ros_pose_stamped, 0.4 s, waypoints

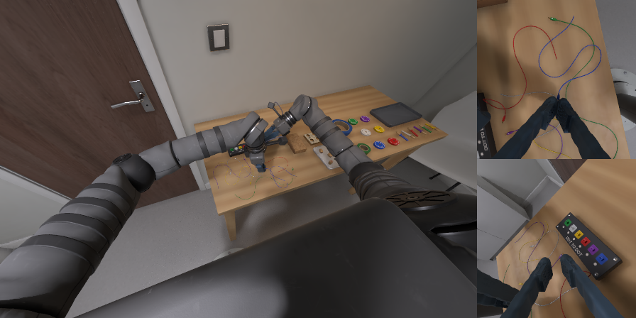R 517 -260 74, 0 78 -62, 81 -36 -45, 14. L 407 -240 52, -1 -25 -97, -92 38 -9, 0. Camera 89 -25 618, 56 -20 -80, -33 -94 0
right_pose: {position: {x: 0.5171, y: -0.2605, z: 0.0736}, orientation: {x: -0.801, y: -0.413, z: -0.198, w: 0.386}}
right_gripper: {position: 0.0140}
left_pose: {position: {x: 0.4066, y: -0.2405, z: 0.0519}, orientation: {x: 0.549, y: -0.826, z: 0.102, w: 0.071}}
left_gripper: {position: 0.0000}

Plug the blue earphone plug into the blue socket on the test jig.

right_pose: {position: {x: 0.5120, y: -0.2791, z: 0.0769}, orientation: {x: -0.855, y: -0.138, z: -0.078, w: 0.495}}
left_pose: {position: {x: 0.4620, y: -0.2386, z: 0.0528}, orientation: {x: 0.752, y: -0.613, z: 0.124, w: 0.210}}
